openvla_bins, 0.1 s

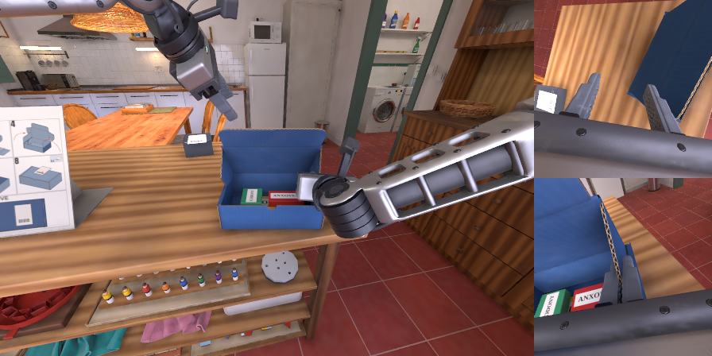R 119 -3 465, 4 -23 97, 100 7 -2, 2. L -81 -157 399, 35 36 87, 22 87 -45, 56. Base. Head 0 30. Camera 344, 0 -87 -50

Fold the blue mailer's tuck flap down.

128 128 128 128 128 128 1 137 127 130 127 133 140 130 128 128 128 128 128
